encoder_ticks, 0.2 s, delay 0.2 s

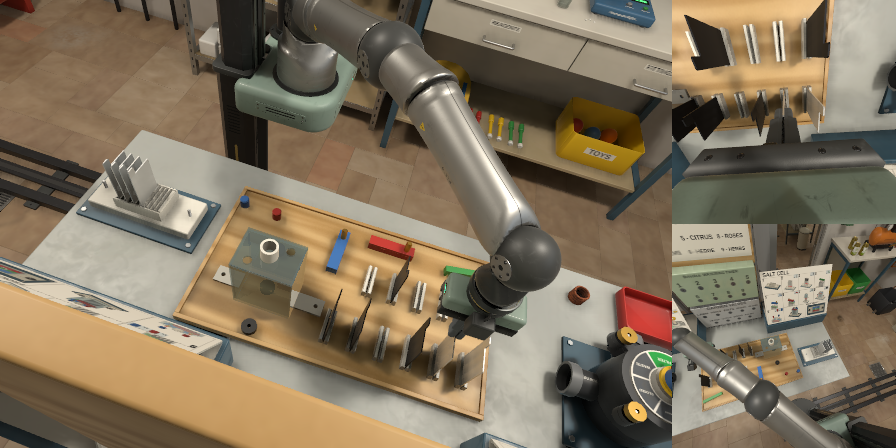R joints 54 64 8 37 -7 80 -139, 486 -563 126, 0 0 -100, 100 0 0, 1. Torso joints 576. Base. Camera 296 -895 757, -7 59 -81, 95 28 13
2665,2777,2142,2466,1963,2953,461,1,576,0,0,2048

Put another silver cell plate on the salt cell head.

2667,2714,2145,2481,1966,3001,462,0,576,0,0,2048
